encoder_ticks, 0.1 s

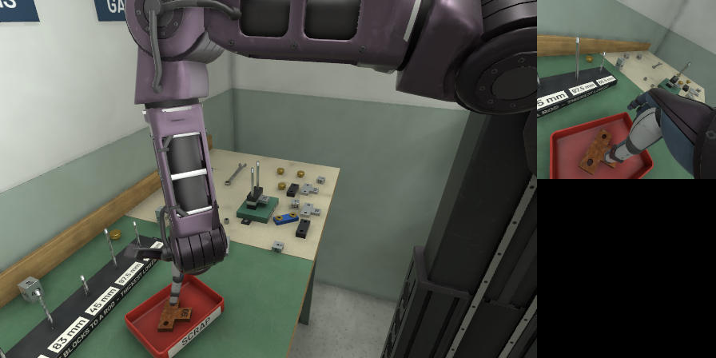R joints 151 81 130 107 53 -54 -151, 77 -546 917, 11 -27 -96, -93 -36 0, 52, tips 12 -4 105, 13 84 105, 5 36 62, -9 34 55, -18 34 49. Torso joints 817. Base. Camera 413 -270 1344, -84 -28 -47, -32 95 2
3760,2970,3530,3271,2654,1432,331,52,12,-4,105,13,84,105,5,36,62,-9,34,55,-18,34,49,817,0,0,2048

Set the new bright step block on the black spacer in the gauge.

3714,2941,3442,3260,2644,1575,332,52,13,-4,105,13,84,105,5,36,62,-9,34,55,-18,33,50,817,0,0,2048
